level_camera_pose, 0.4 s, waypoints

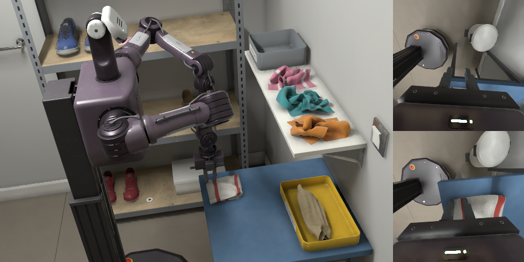R -53 1191 1382, 1 100 0, 99 -1 12, 21. L -44 1097 1582, 2 99 -17, 99 0 12, 31. Base. Camera 1207, -5 57 82, 100 9 0
R487798595501600500599499512021 L489774646502599483599500512031 B500500500

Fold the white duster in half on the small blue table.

R485798595501600500599499512009
